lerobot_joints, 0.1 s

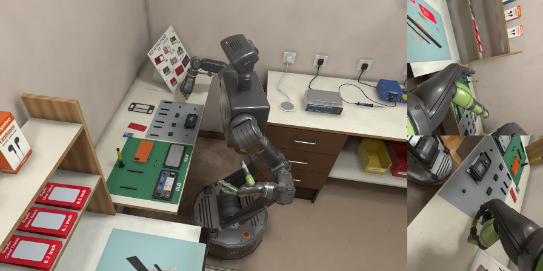R joints -44 48 52 126 78 -86 -73, 245 -459 46, 15 -38 -91, 35 88 -31, 11, tips 18 28 107, 18 64 109, 6 44 67, -10 41 60, -22 41 54. L joints -37 -8 97 135 137 -88 57, 117 346 267, 57 -77 28, -81 -49 32, 96, tips 15 12 123, 21 -106 124, 4 -106 125, -13 -107 122, -28 -104 102. Torso joints 415. Base. Camera 314 1072 1193, -8 -71 -70, -100 10 2
{"right_j1.pos": -44.2, "right_j2.pos": 48.5, "right_j3.pos": 51.5, "right_j4.pos": 126.0, "right_j5.pos": 78.4, "right_j6.pos": -85.6, "right_j7.pos": -73.4, "right_grip.pos": 11, "right_thumb_x.pos": 17.5, "right_thumb_y.pos": 28.2, "right_thumb_z.pos": 106.8, "right_index_x.pos": 17.5, "right_index_y.pos": 63.7, "right_index_z.pos": 108.6, "right_middle_x.pos": 6.4, "right_middle_y.pos": 43.7, "right_middle_z.pos": 67.2, "right_ring_x.pos": -9.7, "right_ring_y.pos": 41.1, "right_ring_z.pos": 59.5, "right_little_x.pos": -21.7, "right_little_y.pos": 40.9, "right_little_z.pos": 54.0, "left_j1.pos": -36.8, "left_j2.pos": -7.8, "left_j3.pos": 97.1, "left_j4.pos": 134.5, "left_j5.pos": 136.8, "left_j6.pos": -88.4, "left_j7.pos": 57.1, "left_grip.pos": 100, "left_thumb_x.pos": 15.0, "left_thumb_y.pos": 12.0, "left_thumb_z.pos": 123.1, "left_index_x.pos": 21.1, "left_index_y.pos": -105.7, "left_index_z.pos": 124.2, "left_middle_x.pos": 4.0, "left_middle_y.pos": -106.2, "left_middle_z.pos": 125.3, "left_ring_x.pos": -12.6, "left_ring_y.pos": -106.9, "left_ring_z.pos": 121.5, "left_little_x.pos": -28.2, "left_little_y.pos": -104.4, "left_little_z.pos": 102.2, "t1.pos": 415.0, "forward.pos": 0.0, "left.pos": 0.0, "turn_left.pos": 0.0}

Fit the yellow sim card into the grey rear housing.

{"right_j1.pos": -45.1, "right_j2.pos": 43.1, "right_j3.pos": 48.6, "right_j4.pos": 137.3, "right_j5.pos": 73.5, "right_j6.pos": -82.0, "right_j7.pos": -69.9, "right_grip.pos": 8, "right_thumb_x.pos": 17.0, "right_thumb_y.pos": 29.9, "right_thumb_z.pos": 105.3, "right_index_x.pos": 18.1, "right_index_y.pos": 59.4, "right_index_z.pos": 106.6, "right_middle_x.pos": 6.4, "right_middle_y.pos": 44.0, "right_middle_z.pos": 66.7, "right_ring_x.pos": -9.9, "right_ring_y.pos": 41.1, "right_ring_z.pos": 58.7, "right_little_x.pos": -21.4, "right_little_y.pos": 40.7, "right_little_z.pos": 53.5, "left_j1.pos": -36.7, "left_j2.pos": -7.8, "left_j3.pos": 97.1, "left_j4.pos": 134.6, "left_j5.pos": 136.7, "left_j6.pos": -88.3, "left_j7.pos": 57.1, "left_grip.pos": 100, "left_thumb_x.pos": 15.0, "left_thumb_y.pos": 11.9, "left_thumb_z.pos": 123.1, "left_index_x.pos": 21.1, "left_index_y.pos": -105.6, "left_index_z.pos": 124.2, "left_middle_x.pos": 4.0, "left_middle_y.pos": -106.2, "left_middle_z.pos": 125.3, "left_ring_x.pos": -12.6, "left_ring_y.pos": -106.9, "left_ring_z.pos": 121.5, "left_little_x.pos": -28.2, "left_little_y.pos": -104.4, "left_little_z.pos": 102.2, "t1.pos": 415.0, "forward.pos": -0.1, "left.pos": 0.0, "turn_left.pos": 0.0}
